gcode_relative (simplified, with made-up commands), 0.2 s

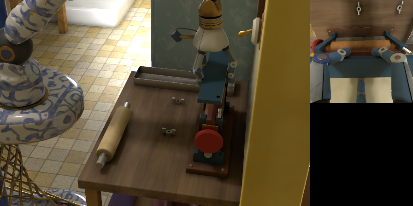R 623 26 207, 6 0 -100, 50 86 3, 59, tips 0 -36 146, 30 18 146, -36 20 147. Base. Camera 726 -1081 840, -19 82 -55, 97 22 0

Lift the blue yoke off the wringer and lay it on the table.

G91 G1 X-29.6 Y17.6 Z-0.8 A0.0 B0.0 C0.0 S43.7
